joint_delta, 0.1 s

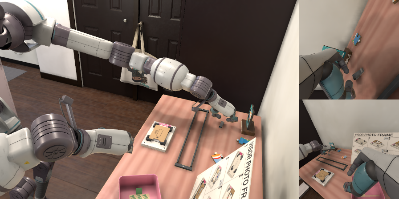R joints 60 65 -28 113 89 -56 40, 680 -251 243, -9 66 -74, 99 12 -1, 10, tips 21 36 153, 23 79 155, 9 54 92. L joints 93 21 -70 45 29 -51 12, 1060 289 27, 17 50 -85, -97 26 -4, 12, tips 24 -35 133, 26 -81 135, 9 -54 93. Torso joints 473. Base. Camera 878 -798 776, -16 83 -54, 97 22 4

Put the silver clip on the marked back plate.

R500500500500500500500501t500500500i500500500m500500500 L499498500498499502501500t500500500i500500500m499500500 B500500500
